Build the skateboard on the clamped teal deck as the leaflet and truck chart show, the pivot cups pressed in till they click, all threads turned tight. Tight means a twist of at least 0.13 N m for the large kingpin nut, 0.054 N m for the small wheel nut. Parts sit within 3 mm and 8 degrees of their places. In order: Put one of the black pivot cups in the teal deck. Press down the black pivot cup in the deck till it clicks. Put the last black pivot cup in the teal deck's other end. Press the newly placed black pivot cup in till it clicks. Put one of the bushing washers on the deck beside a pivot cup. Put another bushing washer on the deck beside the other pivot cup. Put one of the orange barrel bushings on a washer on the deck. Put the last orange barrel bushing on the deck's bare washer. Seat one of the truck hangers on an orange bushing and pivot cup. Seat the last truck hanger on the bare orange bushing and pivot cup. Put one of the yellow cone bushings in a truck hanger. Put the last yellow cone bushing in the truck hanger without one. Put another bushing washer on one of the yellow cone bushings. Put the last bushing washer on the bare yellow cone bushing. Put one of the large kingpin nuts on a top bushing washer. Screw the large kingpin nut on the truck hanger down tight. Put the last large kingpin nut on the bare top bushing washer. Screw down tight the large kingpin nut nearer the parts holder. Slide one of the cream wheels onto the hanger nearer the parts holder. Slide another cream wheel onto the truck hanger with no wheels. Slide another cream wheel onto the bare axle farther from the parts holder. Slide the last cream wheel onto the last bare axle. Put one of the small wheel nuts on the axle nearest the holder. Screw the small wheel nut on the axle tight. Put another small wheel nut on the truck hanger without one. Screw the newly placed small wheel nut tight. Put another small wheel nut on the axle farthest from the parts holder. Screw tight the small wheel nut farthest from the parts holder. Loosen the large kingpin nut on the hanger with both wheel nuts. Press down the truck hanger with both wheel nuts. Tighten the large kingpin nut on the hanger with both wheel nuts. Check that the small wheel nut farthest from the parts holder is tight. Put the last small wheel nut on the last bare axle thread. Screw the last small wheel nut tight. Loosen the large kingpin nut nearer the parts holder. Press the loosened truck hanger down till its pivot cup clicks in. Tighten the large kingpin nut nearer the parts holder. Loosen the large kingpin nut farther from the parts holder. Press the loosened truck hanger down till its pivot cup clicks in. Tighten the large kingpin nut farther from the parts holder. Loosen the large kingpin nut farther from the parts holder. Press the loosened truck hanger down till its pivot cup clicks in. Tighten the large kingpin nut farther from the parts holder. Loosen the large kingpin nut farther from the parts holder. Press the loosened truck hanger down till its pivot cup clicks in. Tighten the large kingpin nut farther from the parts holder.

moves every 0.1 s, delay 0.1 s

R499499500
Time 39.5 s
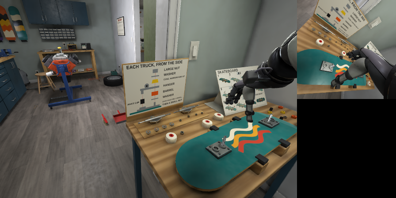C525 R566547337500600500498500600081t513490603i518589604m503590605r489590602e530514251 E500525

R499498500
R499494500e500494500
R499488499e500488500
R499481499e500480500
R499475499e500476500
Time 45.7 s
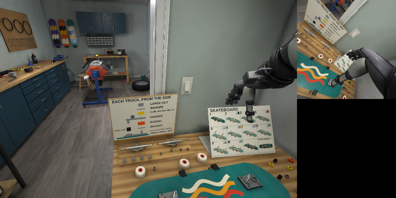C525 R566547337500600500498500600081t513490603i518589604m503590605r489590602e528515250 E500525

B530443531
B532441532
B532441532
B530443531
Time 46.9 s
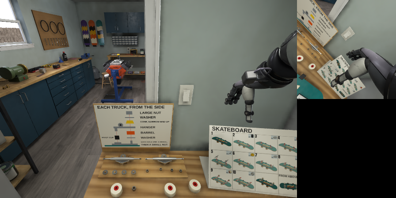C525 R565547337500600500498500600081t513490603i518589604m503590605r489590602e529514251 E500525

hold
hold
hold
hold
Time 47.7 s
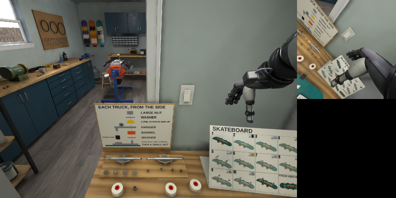C525 R566547337500600500498500600081t513490603i518589604m503590605r489590602e530514251 E500525

Ri502500500r501453487
Rm502500500r502449465
Rr502465454
Rr501488467
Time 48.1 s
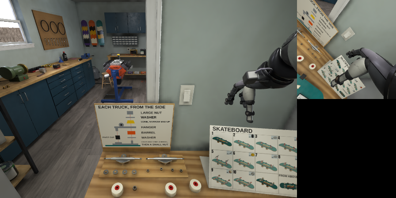C525 R566547337500600500498500600081t513490603i519589604m505590605r491539581e530514251 E500525

Rr501498484
Rr500500495
hold
R499502500499500500500
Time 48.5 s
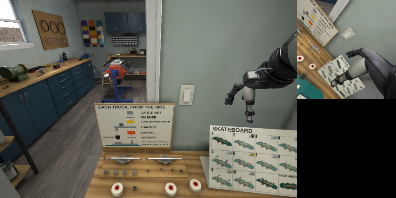C525 R566547337500600500498500600081t513489603i520589604m505590605r492534556e530514251 E500525

R499508501496500501500
R499517503493500501500e509501507
R498527505489501502500e516501511
R498537506485501503500e522502514
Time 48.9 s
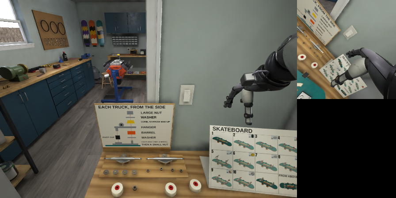C525 R566550337499600495498505600081t513489603i520589604m505590605r491534556e531515253 E500525

R498545506481501503500e526504520
R498551506479502502500e530507524
R499555507478502501500e535510526
R500557506478503500500e539514528
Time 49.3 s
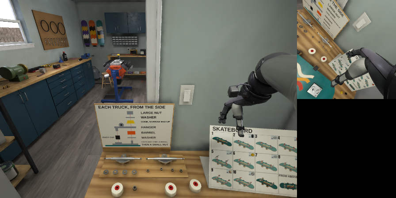C525 R565566338496596473500527596081t513489603i520589604m505590605r491534556e539516258 E500525

R502558506479504499500e543519529
R505557506481505498500e546524529
R509555508484506496500e549529528
R514551511488508495500e551533526
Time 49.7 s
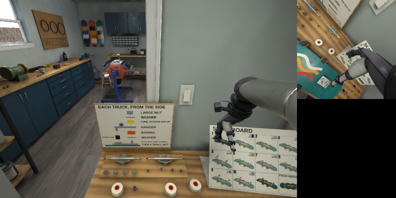C525 R566585340495587451504549587081t513489603i520589604m505590605r491534556e552521268 E500525

R520548513492511494500e552537522
R527544515497515493500e551541517
R536540517502519492500e551545512
R546535517506523491500e549547506
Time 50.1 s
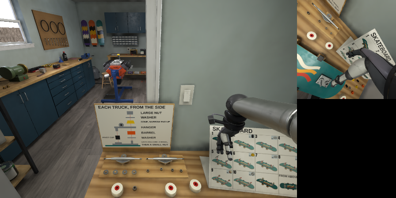C525 R573601344494582444519556580081t513489603i520589604m505590605r491534556e569533276 E500525

R556531516510527490500e548547500
R566527512512531490500e545547493
R575523506514535489500e542545488
R583519499515538488500e539544483
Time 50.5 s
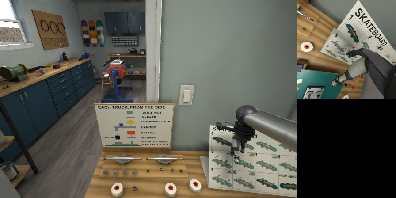C525 R592612350487589455549545575081t513489603i520589604m505590605r491534556e585549277 E500525

R589516490515539487500e535541479
R591512481514539487500e530536476
R590509473514538487500e527533474
R586506467512536487500e522528474
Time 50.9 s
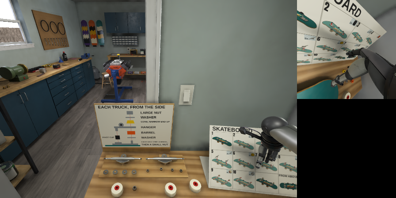C525 R621618348484596478582525551081t513489603i520589604m505590605r491534556e597563272 E500525

R579503463511533487500e519525475
R570501461509530487500e515520477
R558499463507525489500e512517481
R545498468506520491500
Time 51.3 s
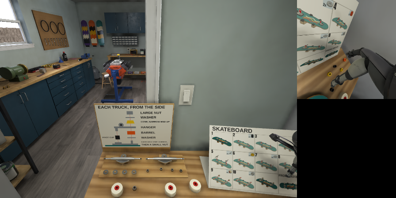C525 R648619337492600495598508518081t513489603i520589604m505590605r491534556e603572263 E500525

R532498476504514493500
R519498485502509495500
hold
hold
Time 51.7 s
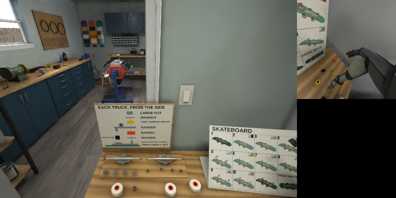C525 R659619330499600500600501502081t513489603i520589604m505590605r491534556e606575259 E500525

R499499499
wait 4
R498498499
R497498499
hold
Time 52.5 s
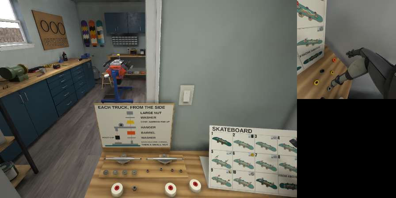C525 R659619330500600500600500501081t513489603i520589604m505590605r491534556e606575259 E500525

hold
hold
R499519500t500502501i500497501m500498500
R499540500t500510501i500487501m500490500
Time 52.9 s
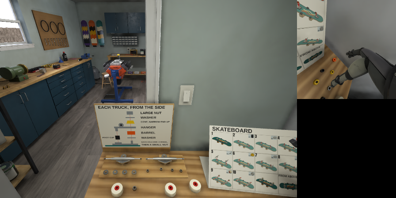C525 R659619330500600500600500501081t513489603i520589604m505590605r491534556e606575258 E500525

R499557500t500511501i500486501m500488500
R499562500t500513501i500488500m500488500
R499562499501500500500t500511500i500490500m500488500
R499559499t500512500i500489500m500488500
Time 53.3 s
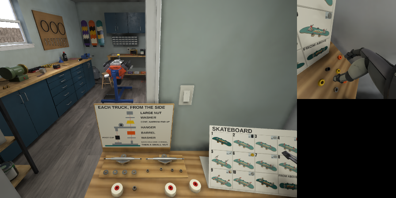C525 R659637330500600499600500501061t513502605i520574605m505577605r491534556e606578260 E500525

R499541498t500512500i500489500m500488500
R499522499t500511500i500490500m500488500
R499506499t500509500i500494500m500495500
Rt500503500m500495500
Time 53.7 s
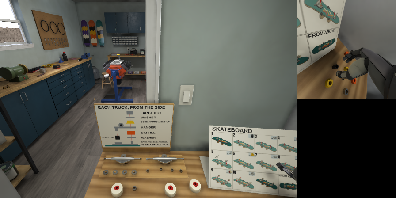C525 R659651329500600500600500501034t513515605i520561606m505562605r491534556e604582263 E500525

Rt500499500m500499500
Rt500506499i500496499m500495499r500500499
R500504500t500502500i501500500m500499500r501500500
R503512499i500501500r501500500
R505519498i500502500r500500501
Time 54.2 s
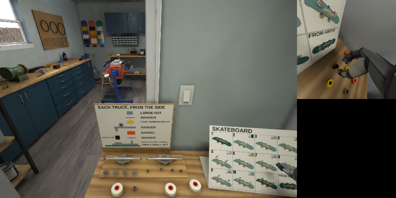C525 R659651330500600500600500501025t513520604i520558605m505558605r492534555e604582264 E500525

R505522498e495514509
R503521498
R501519499
R500514499
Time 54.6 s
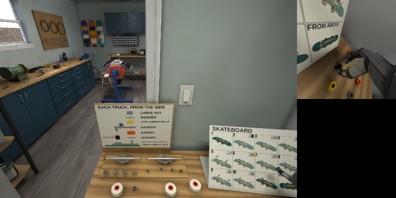C525 R661658329500600500600500501028t513519605i520560605m505559605r492534556e603586266 E500525

R499508499
hold
hold
hold
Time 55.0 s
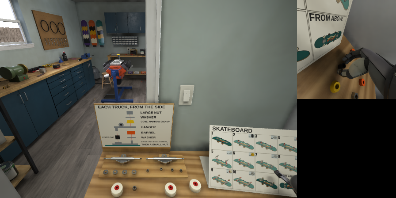C525 R661661329500600500600500501028t513519605i520560605m505559605r492534556e602588268 E500525

Rt500505500i500496500m500496500
Rt500506500m500495500
Rt500506500i500496500m500495500
Rt500505500i500496500m500495500
Rt500505500i500496500m500495500
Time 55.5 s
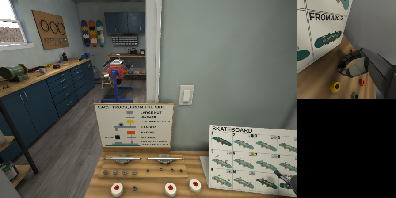C525 R661661329500600500600500501019t513524605i520556605m505555605r492534556e602588268 E500525

Rt500505500i500496500m500495500
Rt500506500i500495500m500494500
Rt500501499i500495500m500499499
Rt500505499i500499500m500497499r500500499
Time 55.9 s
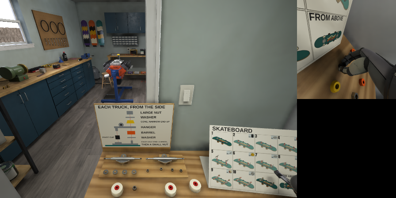C525 R661661329500600500600500501011t513528605i520552605m505551606r492534556e602588268 E500525

Rt501512496i499497498m500495497r500500498
Rt502518494i499495498m499492497
Rt501514495i499495498m499493497r500500497
hold
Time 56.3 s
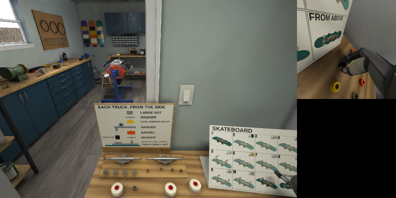C525 R661661329500600500600500501009t513529605i520551605m505550606r492534554e602588268 E500525

R499494499r500500498
R499488499t500511496r500500498
R499481499
R499478499r500500498
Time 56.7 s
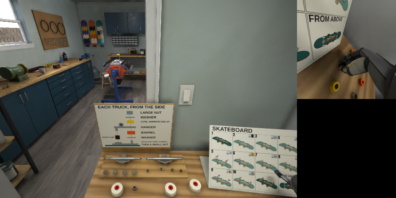C525 R661660329500600500600500501008t513530604i520551605m505550606r492534552e602587267 E500525

R499483499
R499490499r500500498
hold
R499498500
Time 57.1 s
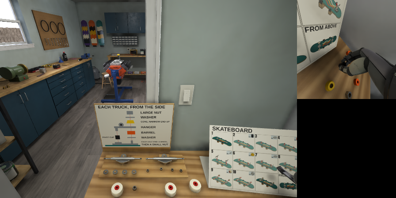C525 R661655329500600500600500501008t513530604i520551605m505550606r492534550e603584265 E500525

Rr500501498
hold
R492495497500494500500
R478490491500484500500
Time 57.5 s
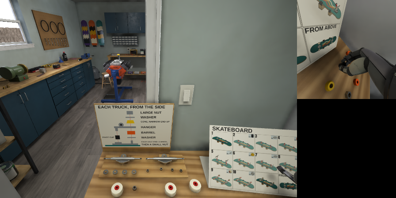C525 R661654329500600500600500501008t513530604i520551605m505550606r492535548e603584265 E500525

R464484486500474500500i499494498r500501499
R453480482501466500500
R446477480501462500500t500513496m500492496
R443476480501459500500t500515495i498493498m500491496
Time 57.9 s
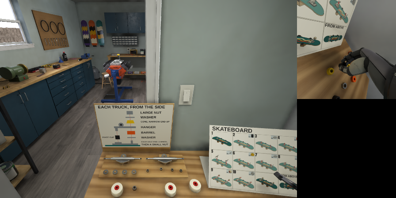C525 R650650325500600500595500530008t513530604i520551605m505550606r492536547e609582250 E500525

R442476480501458500500t501516494i498492497m500490495e501515435
R443478480501458500500e497511443
R443481479501458500500e494508451
R444483479501458500500m500491496e491509455
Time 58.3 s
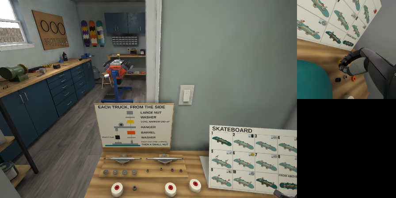C525 R631642318500600501571499570008t513530604i520550605m505550605r492536547e611587228 E500525

R444485479500458500500e490509460
R443485480500457500500e490507465
R443486480500457500500e491504472
R443486480500458500500
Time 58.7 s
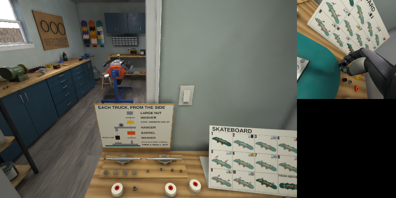C525 R613638311500600502531498595008t513530604i520550605m505550605r492536547e608590214 E500525

R445487481501459500500
R452490483500464501500
R462495486500471501500
R475510491500481501500
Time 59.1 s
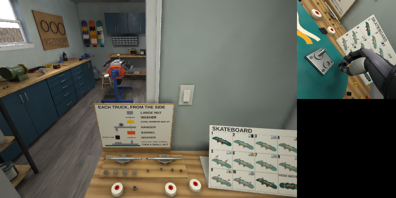C525 R596634305499600502487498599008t513530604i520550605m505550605r492536547e606590207 E500525

R485522495500489501500
R492522498t500511496i499495498m500493497
hold
R498505500500499500500
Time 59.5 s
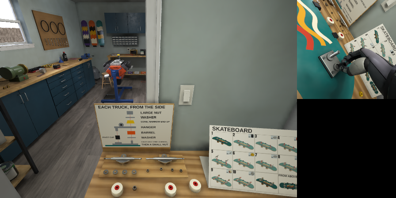C525 R591639303498600502474497596008t513529605i520550605m505550605r492536547e605591206 E500525

R499501500t500512496i499495499
hold
hold
R499501501499500497500
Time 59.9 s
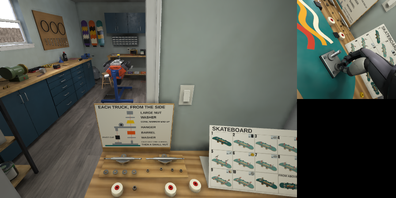C525 R591640303498600502473497596009t512529604i520551605m505550605r492536547e605591206 E500525

R498502501499500495500
R497503501
R498503501
hold
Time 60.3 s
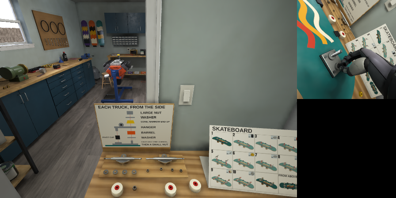C525 R591641303502600501473499596009t512529604i520551605m505550605r492536547e606590207 E500525

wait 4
R499500501
hold
hold
R499500501500500502500
R499500501500500503500
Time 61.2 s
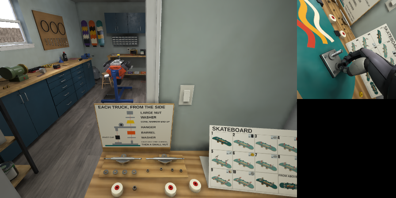C525 R591641303502600501473499596009t512529604i520551605m505550605r492536547e606590207 E500525

R499500501500500503500
hold
R499500500
hold
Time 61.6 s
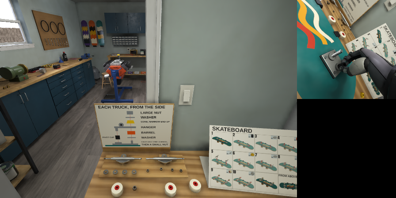C525 R591642303499600501473498596009t512529604i520551605m505550605r492536547e606590207 E500525

hold
R499501500
Rt502512496
R499503500
R499503500
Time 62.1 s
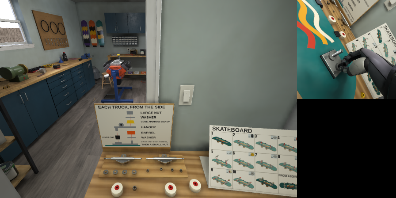C525 R591642303499600501473498596009t513529605i520551605m505550605r492536547e606590207 E500525

R499503500
hold
hold
R499503500t501514495i499493497m500492496
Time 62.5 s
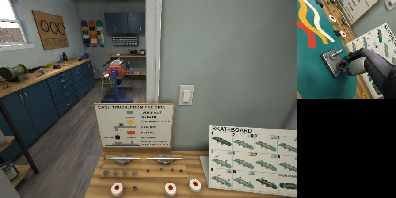C525 R591643303499600502473498596009t513529604i520551605m505550605r492536547e606590207 E500525

R499504500t501516495i499492497m500491496
R499504500t501517494
R499504499499500501500
hold
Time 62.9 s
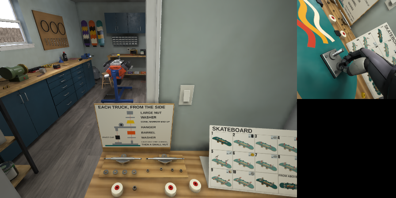C525 R591644303499600502473498596008t513530604i520550605m506551606r492536547e606590207 E500525

hold
R498499500500500500500
hold
hold
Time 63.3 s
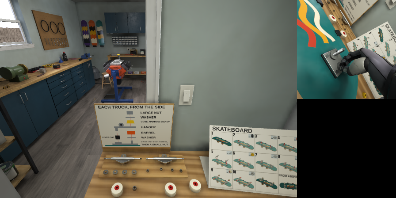C525 R591644303498600501473498596008t513530604i520550605m506551606r492536547e606590207 E500525

Rt501508498i499496499m499494498
Rt500501500i500499500m500499500
Rt500499500i500501500m500502500
Rt500498500i500503500m501503500
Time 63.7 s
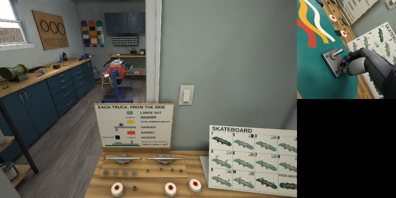C525 R591644303498600501473498596010t512529605i521551605m506551606r492536547e606590207 E500525

Rt500497500i500504500m500504500
Rt500492500i500508500m500507500r500499502
Ri500506500m499505499r500499504
Ri499503500r500500505
